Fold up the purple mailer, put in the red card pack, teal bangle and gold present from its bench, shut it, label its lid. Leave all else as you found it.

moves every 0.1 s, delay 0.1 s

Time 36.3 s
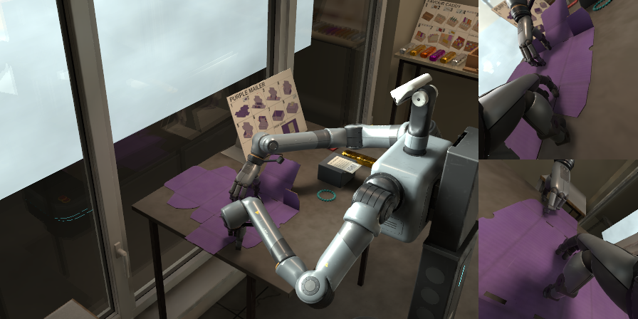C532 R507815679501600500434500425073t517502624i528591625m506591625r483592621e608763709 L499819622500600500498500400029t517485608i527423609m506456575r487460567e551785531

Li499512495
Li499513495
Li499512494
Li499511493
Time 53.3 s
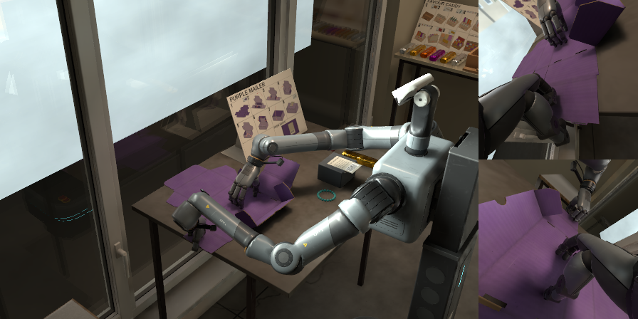C532 R506816679498600500434499425074t515500623i528591625m506589624r483592621e608764708 L464822624499600500486500401013t516486608i525458564m506456575r487460567e533781558

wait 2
R503522501 L500503505
L500502506
L500498506
L501493505
L501490506
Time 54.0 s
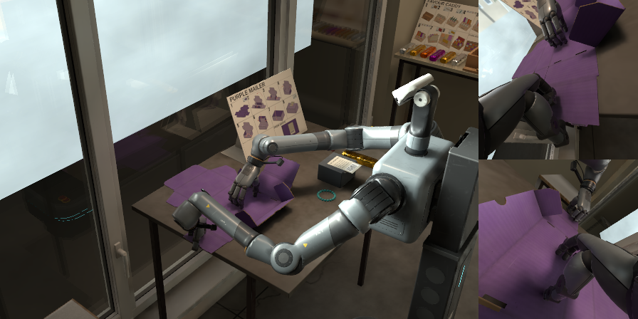C532 R506816679498600500434499425074t515499623i528590625m506589624r483592621e608764708 L465822625500600500486500401013t515487608i525458564m506456575r487460567e533781558

L501490506
L501488506
L502484507
R503522501 L504480509
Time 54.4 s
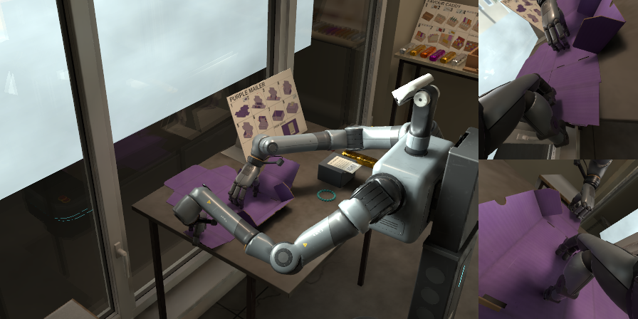C532 R506816679498600500434499425074t515499623i528590625m506589624r483592621e608764708 L465816625500600500486500401013t515487608i525458564m506456575r487460567e533780558

L505476511
L507473514500500499500
L510471517
L514470521
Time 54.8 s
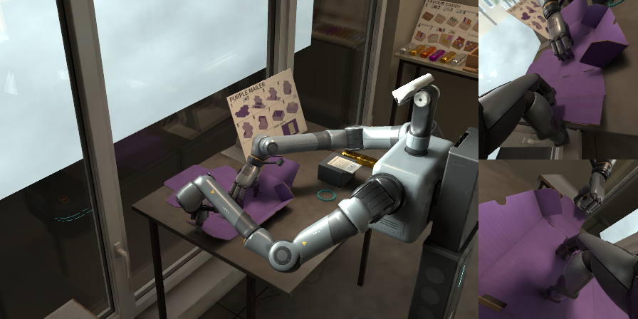C532 R506816679498600500434499425074t515500623i528591625m506589624r483592621e608764708 L468805629500600500486500401013t516486608i525458564m506456575r487460567e531778558

L516470524
L519472527
L521476529
L523481531
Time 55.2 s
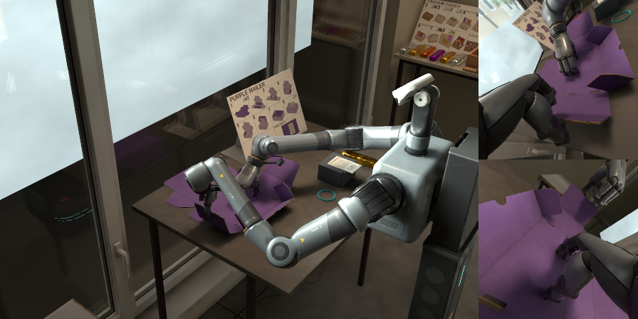C532 R506816679499600500434499425074t515500623i528591625m506589624r483592621e608764708 L475792638500600500486500401012t517486608i525458564m506456575r487460567e530776561

L523486532
L523492532
L523498532
L521503530
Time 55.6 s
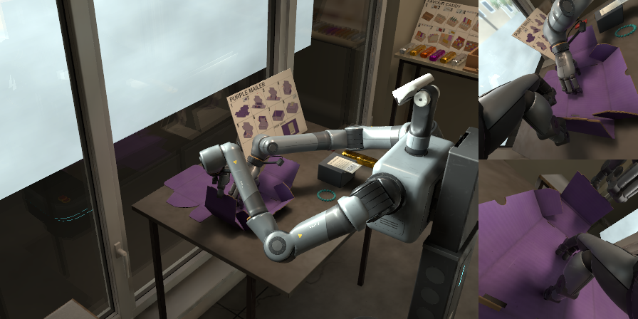C532 R506816679499600500434499425074t515500623i528591625m506589624r483592621e608764708 L486784650500600500486500401012t517485608i525458564m506456575r487460567e529776566

L518506526
L509506516
L501504506
hold
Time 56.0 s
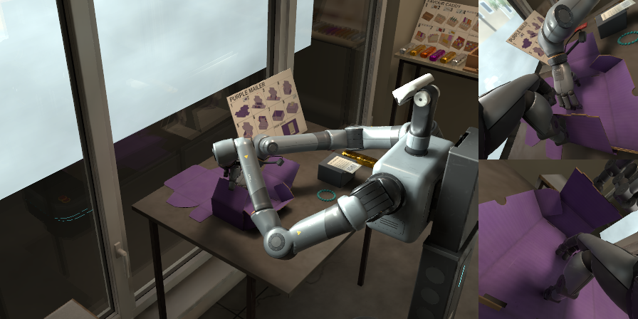C532 R506816679499600500434499425074t515500623i528591625m506589624r483592621e608764708 L495785660500600500486500401012t517485608i525458564m506456575r487460567e529777571

hold
hold
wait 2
L496503502
hold
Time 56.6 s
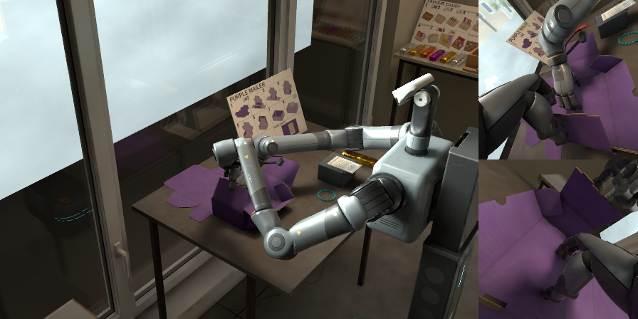C532 R506816679499600500434499425074t515500623i528591625m506589624r483592621e608764708 L495785660500600500486500401012t517485608i525458564m506456575r487460567e529778571

hold
hold
L494491501
L486482502
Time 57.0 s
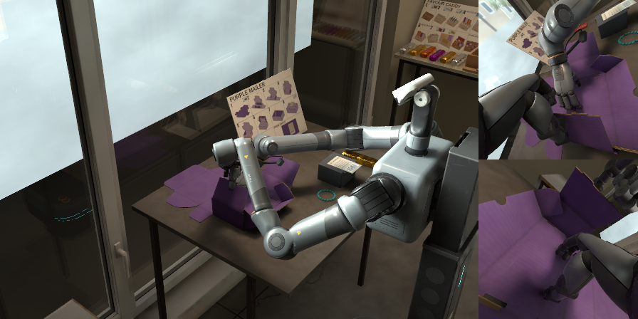C532 R506816679499600500434499425074t515500623i528591625m506589624r483592621e608764708 L495785660500600500486500401012t517485608i525458564m506456575r487460567e529777571

L466488503500498499500
L447502504500496499500
L436510505500495500500
L436512505500495500500
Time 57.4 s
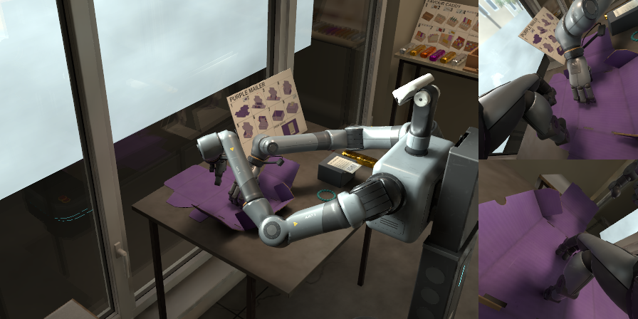C532 R506816679498600500434499425074t515500623i528591625m506589624r483592621e608764708 L479780661501600500489500401011t517485608i525458564m506456575r487460567e525770576

L443517504500496500500
L452525503500496501500
L464538500
L477549497
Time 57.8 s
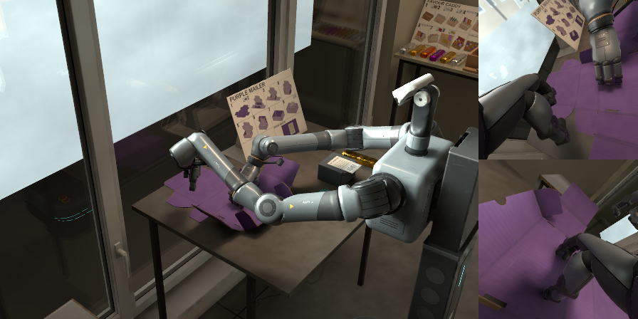C532 R506816679499600500434499425074t515500623i528591625m506589624r483592621e608764708 L457788662501600500495500400011t517485608i525458564m506456575r487460567e522758588

L487558495500499501500
L494562495
L497555496
L499542497
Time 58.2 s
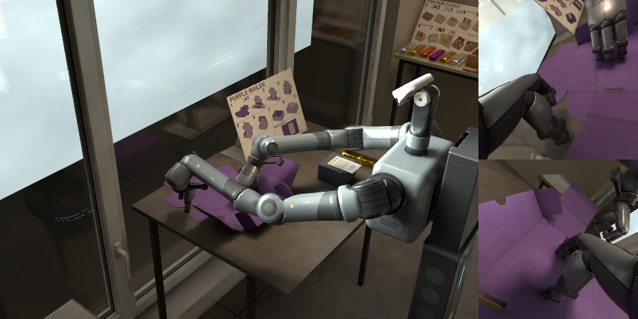C532 R506816679498600500434499425074t515500623i528591625m506589624r483592621e608764708 L454811660501600500496500400011t517485608i525458564m506456575r487460567e524761591

L498523499
L498510500
hold
hold
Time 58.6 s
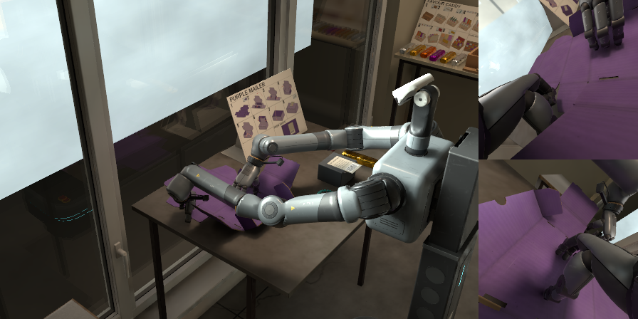C532 R506816679499600500434499425074t515500623i528591625m506589624r483592621e608764708 L454819659500600500496500400011t517485608i525458564m506456575r487460567e525764592

L497507502
L498511502
L499511503
L500509504
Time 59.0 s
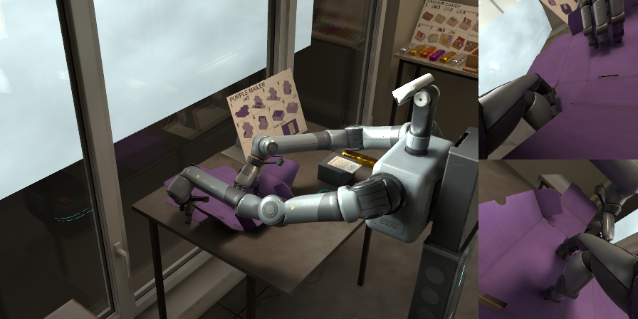C532 R506816679499600500434499425074t515500623i528591625m506589624r483592621e608764708 L454821659500600500496500400011t517485608i525458564m506456575r487460567e526764593

L502507506
L504507508
L505507509
L505506509
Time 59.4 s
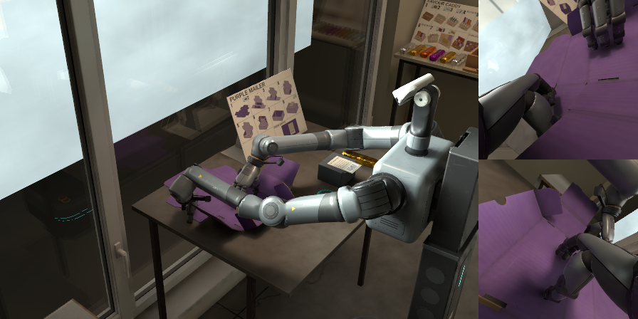C532 R506816679498600500434499425074t515500623i528591625m506589624r483592621e608764708 L456821661500600500496500400011t517485608i525458564m506456575r487460567e526765593

L503502507
L502497506500500499500
L501493506
L502490506
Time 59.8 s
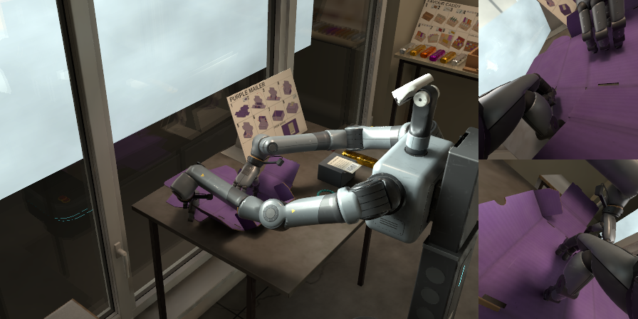C532 R506816679499600499434499425074t515499623i528590625m506589624r483592621e608764708 L457819662500600500496500400013t514487609i525458564m506456575r487460567e527767592

R504522501 L503488508
L505487510
L507485514
L510485517
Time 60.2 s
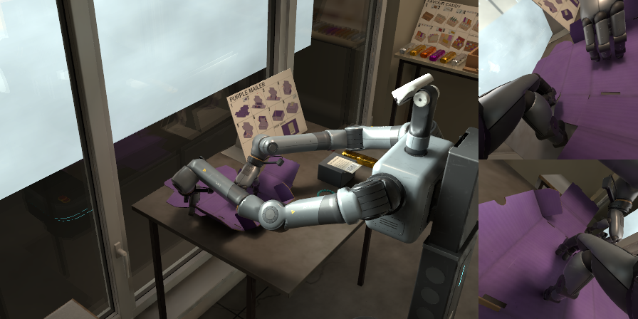C532 R506816679498600500434499425074t515499623i528590625m506589624r483592621e608765708 L458813664499600500496500400014t514487609i525458564m506456575r487460567e526767591

L513487520
L514490521
R503522501 L516496523
L516502523
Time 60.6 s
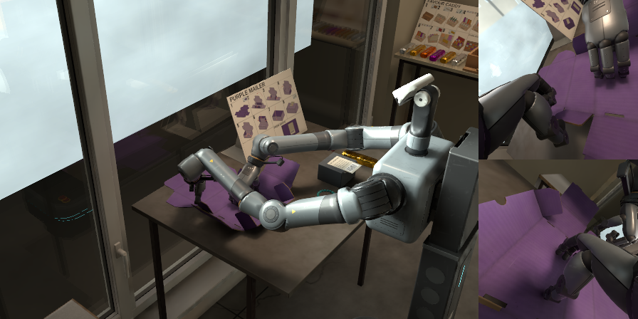C532 R506816679498600500433499425074t515500623i528591625m506589624r483592621e608765708 L464805670499600500496500400013t515486608i525458564m506456575r487460567e527767591

R503522501 L515509522
R503522501 L514509521
L512514518
R503522501 L510518516
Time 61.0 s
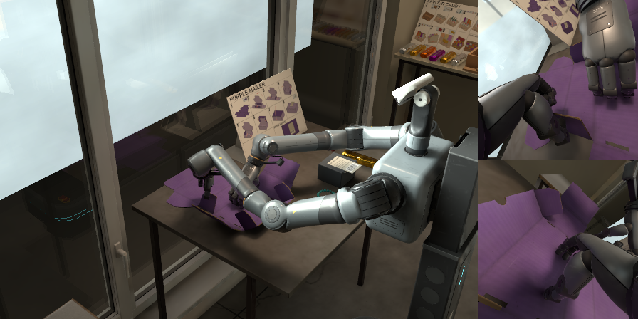C532 R506816679498600500434499425074t515500623i528591625m506590624r483592621e608764708 L471807679500600500496500400012t517485608i525458564m506456575r487460567e529770594

L507521513
L506522510
L503523507
L501522505
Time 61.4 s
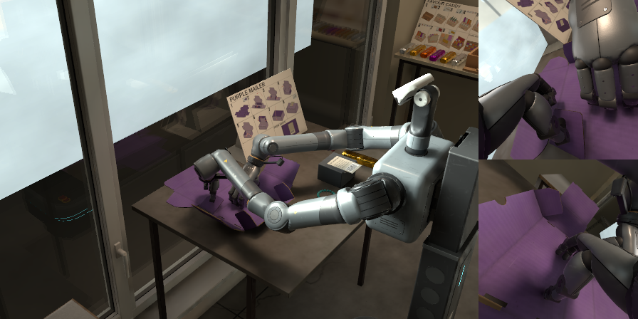C532 R506816679499600500434499425074t515500623i528591625m506590624r483592621e608764708 L475815684500600500496500400011t517485608i525458564m506456575r487460567e531773596

L500515504
hold
L498507502
hold
L498504502t500492500i499500515
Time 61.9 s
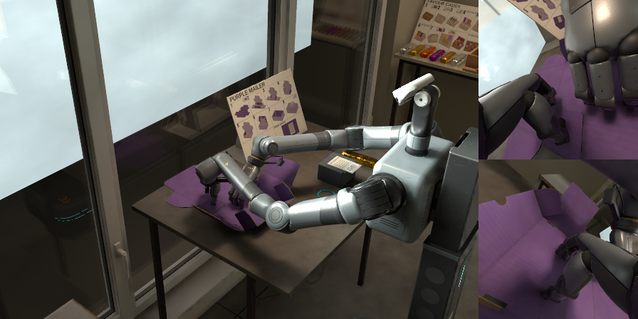C532 R506816679498600500434499425074t515500623i528591625m506589624r483592621e608764708 L476818685500600500496500400011t517485608i525458564m506456575r487460567e532773597

L498491502t500490499i501476543
L497475501t500489499
L496463499500502501500t501493499
L496463497500506503500t500499500i501487507
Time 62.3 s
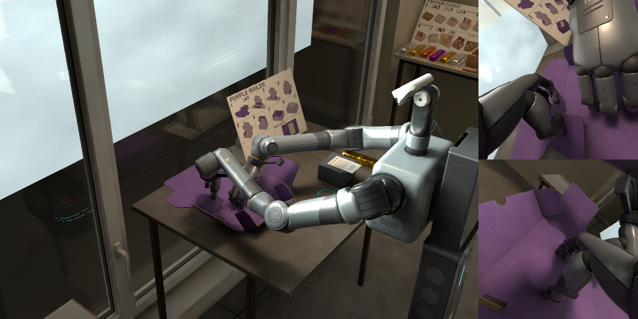C532 R506816679499600500434499425074t515500623i528591625m506589624r483592621e608764708 L476811685500600500496500400011t517474607i525439605m506456575r487460567e531773597

L494474491499515508500t500503501
L491487484498524512500t500504501
L489496481498529514500
L489500480498530515500
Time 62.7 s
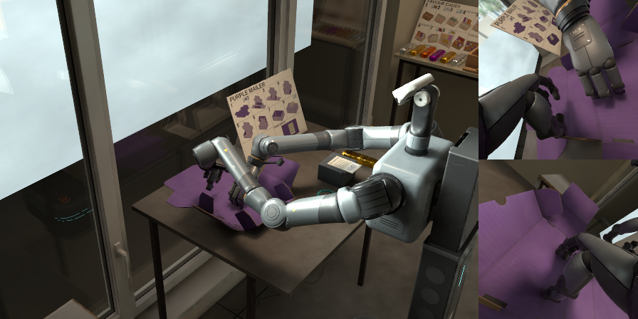C532 R506816679498600500434499425074t515500623i528591625m506589624r483592621e608764708 L474800679485599501470496405016t517476608i526430609m506456575r487460567e528768594

L489501480498529515500
L490502480498528515500
L491502484498523512500
L492503488498517509500
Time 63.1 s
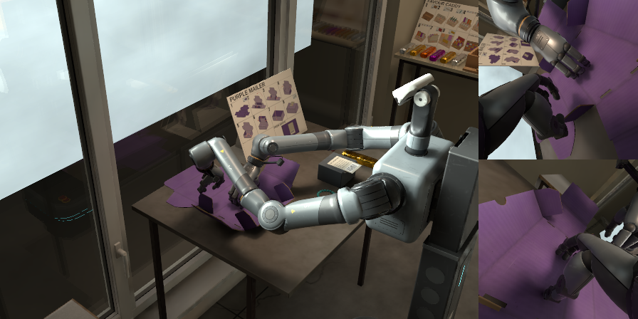C532 R506816679498600500434499425074t515500623i528591625m506589624r483592621e608764708 L470799671465593509435483426017t517477608i526430609m506456575r487460567e526767589

L494503494499510505500
hold
hold
hold
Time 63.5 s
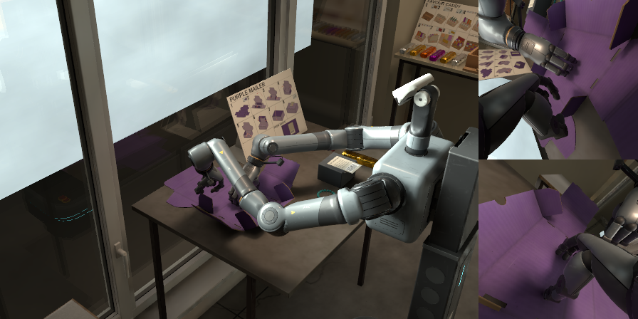C532 R506816679498600500434499425074t515500623i528591625m506589624r483592621e608764708 L468799668460591513428478434017t517477608i526430609m506456575r487460567e525767586

hold
L498512502t500495500i500505500
L498522502
L497527502i500505500
L497524502i500505500
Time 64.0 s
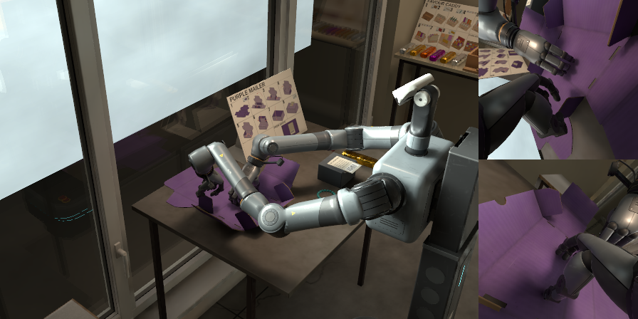C532 R506816679498600500434499425074t515500623i528591625m506589624r483592621e608764708 L469804669461591513428478434011t517473608i526434609m506456575r487460567e526768586

L498516501t500499500i500505500
L497508501t500499500i500505500
Lt500497500i500505500
Lt500497500i500505500
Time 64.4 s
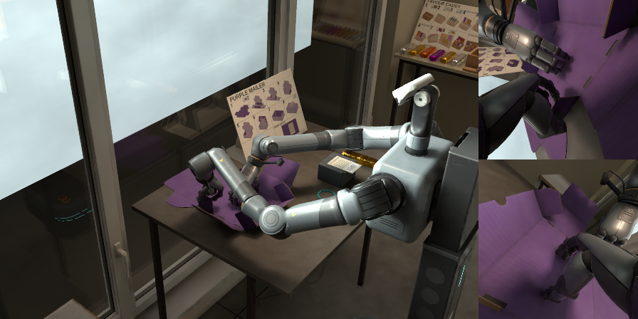C532 R506816679498600500434499425074t515500623i528591625m506589624r483592621e608764708 L468809669461591513428478434006t518471608i525440609m506456575r487460567e527770586

Lt500496500i500505500
Lt500496500i500505500
Lt500496500i500505500
Lt500496500i500504500
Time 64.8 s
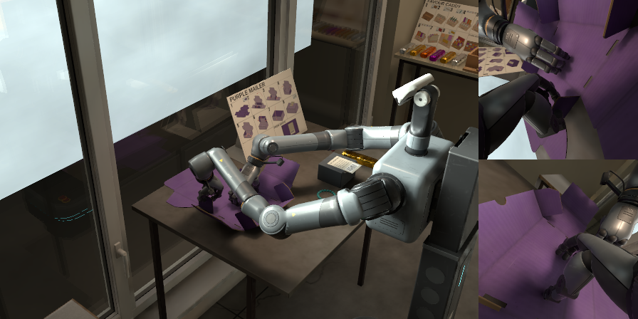C532 R506816679498600500434499425074t515500623i528591625m506589624r483592621e608764708 L468809669461591513428478434000t518467608i525446609m506456575r487460567e527770587

Lt500497498i500503498m500500499
Lt501491494i499509493m500500497r500500497
Lt502485491i499514489
Lt502484491i499515488m500500497r500500497
Lt502484492i499517489m500500497r500500497
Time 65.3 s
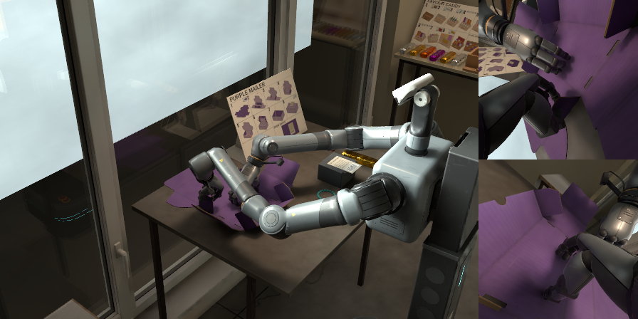C532 R506816679499600500434499425074t515500623i528591625m506589624r483592621e608764708 L469809669461591513428479434000t518465607i524447609m506456572r487460564e527770587

L497502499m500500497r500500497
L502500495500500501500i499517488m500500497r500500497
L507497491501500502500m500500497r500500497e501508477
L510498487502500503500
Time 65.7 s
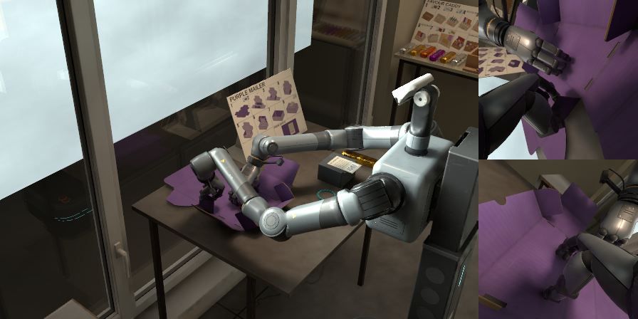C532 R506816679499600500434499425074t515500623i528591625m506589624r483592621e608764708 L470808668460590514429479433000t518464608i524447610m506456569r487460560e527771585

L512500486502500503500i499517486m500500497r500499498
L513503487501500502500
L513505487500500502500i499518486m500500497r500499498
L513509487501500502500
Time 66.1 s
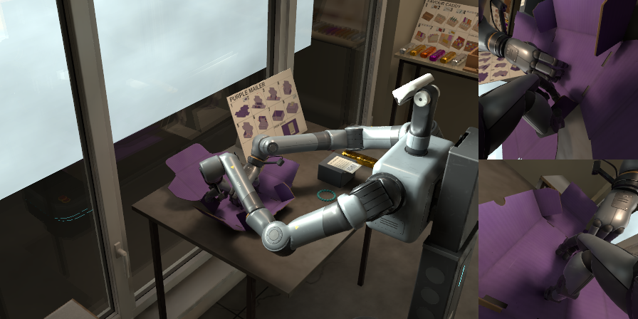C532 R507816678499600499435499424074t514500623i528591625m506590624r483592621e608764708 L475806663455588517431478431000t517464608i524446611m506456565r487459558e528776574

L513513487501500502500
L513516488500500502500m500499499r500499499
L511518490500500501500
L506516493
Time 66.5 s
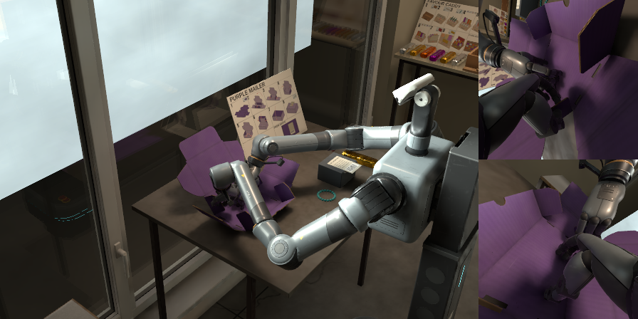C532 R507816678499600500435499424074t514500623i528591625m506590624r483592621e608764708 L481808659450584520433477429000t516466608i524448610m506455562r487458556e532781565

hold
L499510500498501499500
hold
R502520502t503503501
R506510498t503502501m500502501
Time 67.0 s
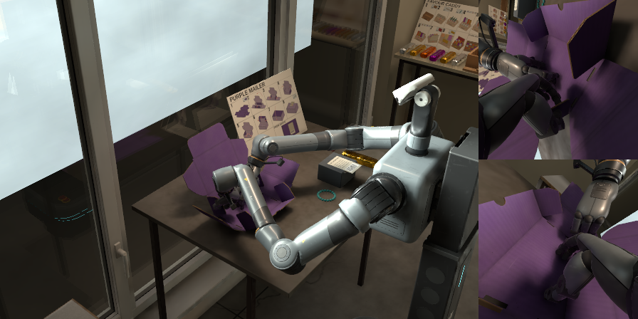C532 R507816678499600500434499424074t514500623i528591625m506590624r483592621e608764708 L482809657450584520433477429000t516467607i524448610m506454563r486457556e534782562

R511497494500503498500t503501501i500501500m500503501r500501500
R516480489499509499500t503499500i500502500m500503500r500502500 L499509501
R517464488499515501500i500502500m500502500 L500509500
R518459487499520502500t500499500 L503513498
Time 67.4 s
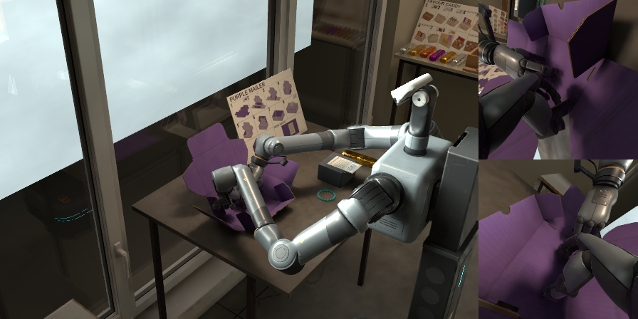C532 R511813676500600499430499429075t517501624i528592625m506592625r483592621e613765712 L482809657450585520433478429000t517467607i524449609m506455563r486457556e534782562

R518463486498523502500 L505517496
R518473484498525503500 L505519495
R519486482499528505500 L504520496
R520497480500530507500 L503521497
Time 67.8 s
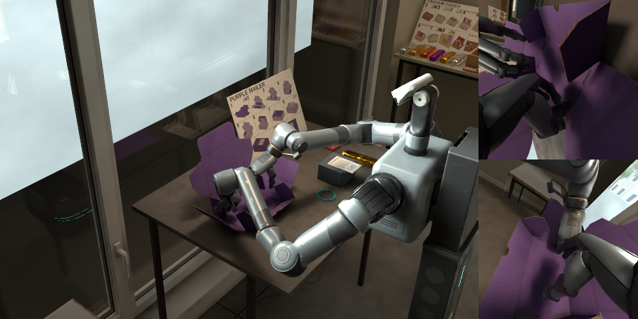C532 R519796670495600499411495456077t517500624i528593625m506594624r483593621e622765719 L483812656450585520433478429000t518467607i524449608m506455563r486457556e535784560

R520503478500531508500 L503519498t502483493i499514489
R519506477500531508500 L502514499
R517507477500530508500
R517508478501529508500
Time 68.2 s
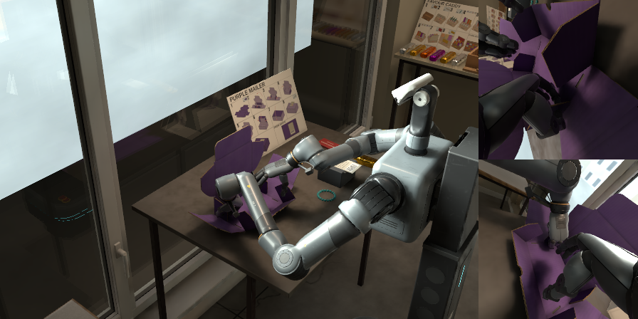C532 R528795661484599503401484500077t517500624i528593625m506594624r483593621e627775716 L484815655450584520433477429000t518467607i524450608m506455563r486457556e536785559

R516508479501529508500
R513506483501524506500e485516475
R510506487501518504500e487509480
R505504493501510502500
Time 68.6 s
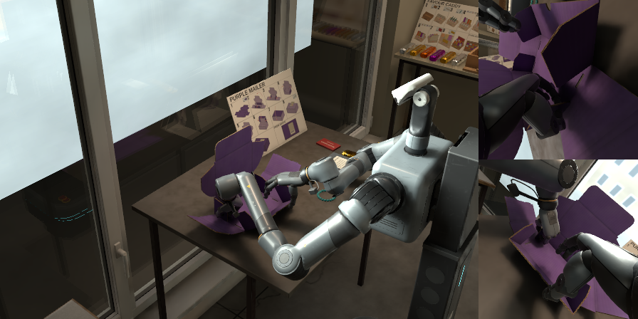C532 R535797653475596512412472539077t517500624i528593625m506594624r483593621e623785705 L484815655450584520433477429000t518467607i524450607m506455563r486457556e536785559

hold
hold
hold
hold
hold
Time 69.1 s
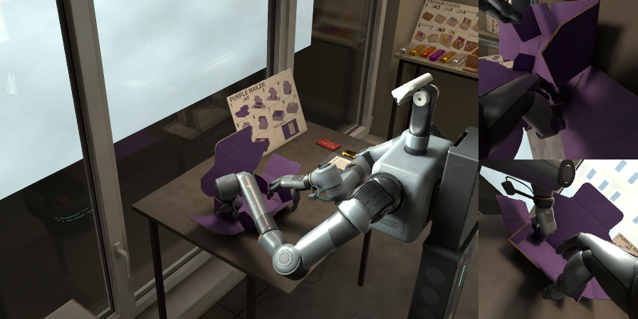C532 R537797651474595515416470546077t517500624i528593625m506594624r483593621e621786702 L484816655450584520433477429000t518467607i524450607m506455563r486457556e536785559

R497502501
hold
R497502501
hold
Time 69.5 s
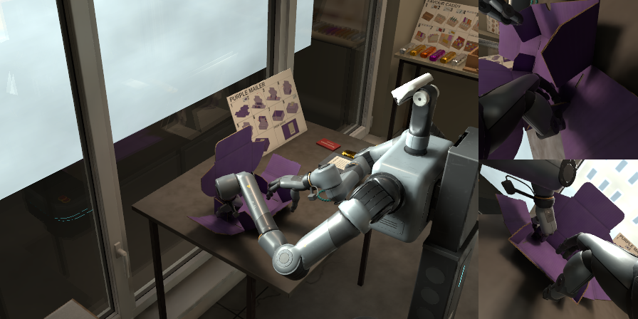C532 R536798651474595515416470546077t517500624i528593625m506594624r483593621e621786702 L484816655450584520433477429000t518467607i524450607m506455563r486457556e536785559

hold
hold
R498511501t500505500i499495500m500495500r500496500
R497521501500501501500t500511500i499489500m500489500r501490500
R495521504t500512500i499489500m500488500r501489500 Li499513491
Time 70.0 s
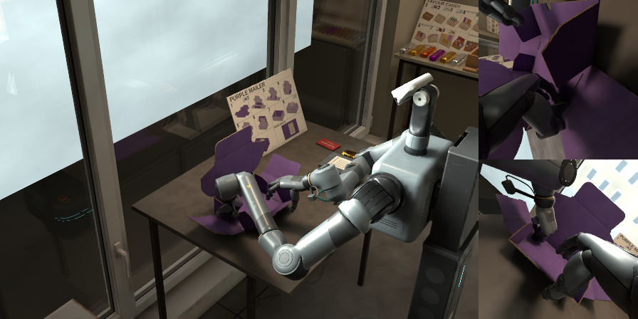C532 R536799651474595515416470546075t517501624i528592625m506593624r483593621e622786702 L484816655450584520433477429000t518467607i524450607m506455563r486457556e536785559

R492513507t500510500i500495500m500497500r501494500
R487503510499500499500t500499500i500499500m500499500r500499500
R483496513498500497500t500501500i500498500m500499500r500498500
R480493516496500493500t501515498i499490499m500493499e489490503
